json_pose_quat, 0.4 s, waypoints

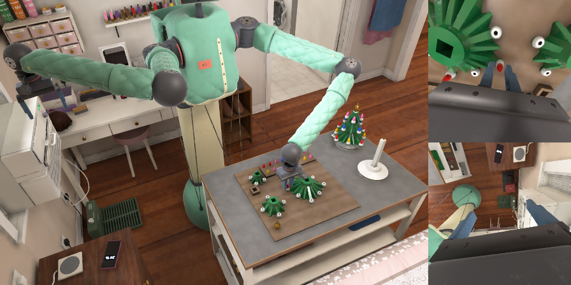R 290 -752 1393, 0 0 -100, 0 -100 0, 110. L 686 80 844, 0 0 -100, -10 -100 0, 24. Base. Camera 1425 -605 1977, -70 31 -65, 47 88 -9
{"right": {"position": [0.290, -0.752, 1.393], "rotation": [0.001, -1.000, 0.000, 0.001], "gripper": 0.110}, "left": {"position": [0.686, 0.080, 0.844], "rotation": [0.001, 0.999, -0.048, 0.000], "gripper": 0.024}, "base": [0.000, 0.000, 0.000]}

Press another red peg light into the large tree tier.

{"right": {"position": [0.290, -0.753, 1.393], "rotation": [0.000, -1.000, 0.000, 0.001]}, "left": {"position": [0.644, 0.085, 0.886]}}
